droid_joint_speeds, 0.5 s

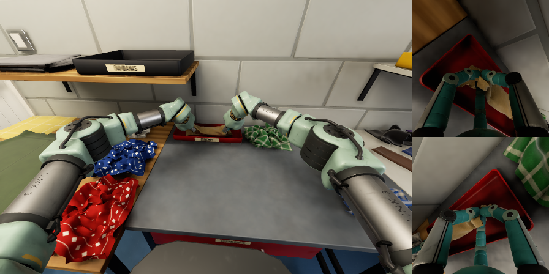R joints 92 8 -92 51 -128 67 8, 781 -40 833, 61 14 -78, -71 -33 -62, 1, tips 0 -9 143, 8 4 142, -6 5 142. L joints 91 24 -92 69 -146 69 29, 779 163 833, 72 1 -69, 68 -17 71, 2, tips 0 10 143, 7 -3 143, -8 -5 143. Torso joints 177. Base. Head 6 34. Camera 116 9 1231, 82 8 -57, 10 -100 0

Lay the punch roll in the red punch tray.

[-0.05, -0.02, 0.03, -0.05, -0.06, -0.09, 0.15, 0.87, 0.000, 0.000, 0.000, 0.000, 0.000, 0.000, 0.000, 0.000, 0.000, -0.06, -0.04, 0.07, -0.12, 0.01, -0.04, 0.11, 0.87, 0.000, 0.000, 0.000, -0.003, 0.001, -0.002, 0.000, 0.000, 0.000, 0.000, 0.000, 0.000, 0.000, 0.00, 0.00]
